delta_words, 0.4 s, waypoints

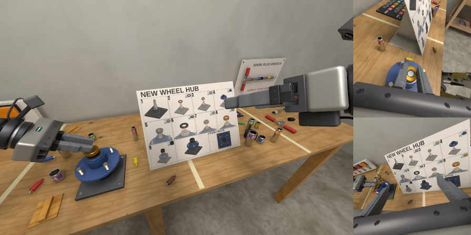R 153 110 227, -54 48 69, 84 25 48, 110. L -265 258 252, 71 61 35, 44 0 -90, 20. Base. Camera 1273, 0 54 84, 100 0 0

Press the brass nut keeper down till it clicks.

L right 2 down 18 away 1 tipaway 0 B500500500
